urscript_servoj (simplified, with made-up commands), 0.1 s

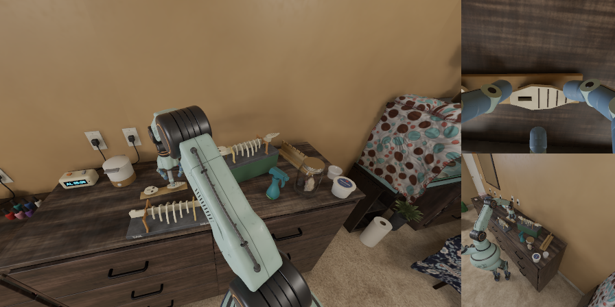R joints 28 42 75 2 59 136, 526 -287 992, -1 0 -100, -97 -24 1, 57, tips 0 -37 147, 31 18 147, -31 18 147. Torso joints 312. Base. Head -64 36. Camera 8 132 1580, 36 -73 -59, -90 -44 0
servoj([0.4964, 0.7333, 1.3080, 0.0431, 1.0377, 2.3787])
rq_move(153)
set_thumb([0.000, -0.037, 0.147])
set_index([0.031, 0.018, 0.147])
set_middle([-0.031, 0.018, 0.147])
set_torso([0.312])
set_base([0.000, 0.000, 0.0000])
set_head([-1.1161, 0.6277])

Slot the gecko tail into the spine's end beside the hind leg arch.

servoj([0.4963, 0.7348, 1.3140, 0.0431, 1.0300, 2.3782])
rq_move(152)
set_index([0.032, 0.018, 0.147])
set_middle([-0.032, 0.018, 0.146])
set_base([0.000, 0.000, 0.0002])
